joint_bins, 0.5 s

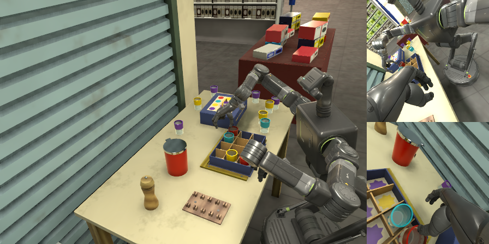R joints 132 53 -106 120 77 -78 72, 486 -206 122, 0 -2 -100, 100 -8 0, 64, tips 15 7 125, 24 86 125, 7 86 125, -10 41 66, -21 39 59. L joints 119 62 -83 89 139 -108 -74, 401 297 191, 0 0 -100, 47 88 0, 10, tips 14 -35 124, 24 -59 125, 6 -59 125, -10 -40 66, -22 -39 60. Torso joints 194. Base. Camera 658 1107 970, 4 -85 -52, -100 1 -8

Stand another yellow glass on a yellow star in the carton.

124 163 122 93 119 132 90 174 128 128 128 128 129 128 128 128 128 128 128 128 128 128 128 127 128 128 128 128 129 127 26 128 128 128 128 128 128 128 128 128 128 128 128 128 128 128 129 128 128 128
